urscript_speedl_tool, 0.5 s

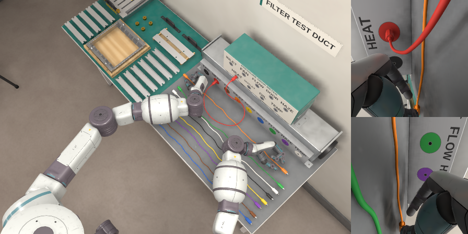R 314 1452 371, 60 48 -64, 76 -8 65, 10, tips 21 37 153, 23 80 155, 9 54 93. L -92 1452 859, -55 48 68, -75 7 -66, 10, tips 21 -36 153, 23 -79 154, 9 -54 93. Base. Camera 1479, -11 91 40, 99 12 0

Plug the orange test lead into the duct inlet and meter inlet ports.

speedl(in_tool([-0.002, -0.002, 0.048, 0.00, 0.00, 0.00]), a=5) # right
rq_move(233) # right
set_thumb([0.000, 0.000, 0.000]) # right
set_index([0.000, 0.000, 0.000]) # right
set_middle([0.000, 0.000, 0.000]) # right
speedl(in_tool([-0.003, 0.003, 0.048, 0.00, 0.00, 0.00]), a=5) # left
rq_move(232) # left
set_thumb([0.000, 0.000, 0.000]) # left
set_index([0.000, 0.000, 0.000]) # left
set_middle([0.000, 0.000, 0.000]) # left
set_base([0.000, 0.000, 0.000])
